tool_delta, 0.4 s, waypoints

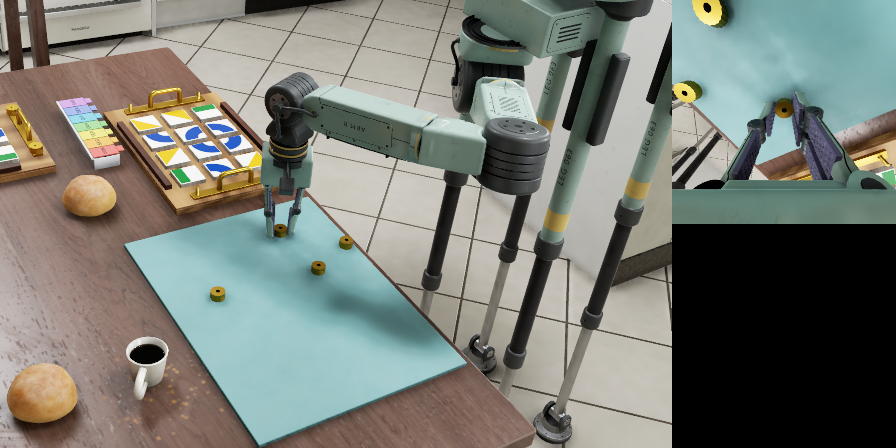R 11 955 1302, 0 100 0, -100 0 -3, 22. Base. Camera 986, 7 59 81, 99 -11 0

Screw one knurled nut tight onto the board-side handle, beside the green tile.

R493513462500500493495 B500500500
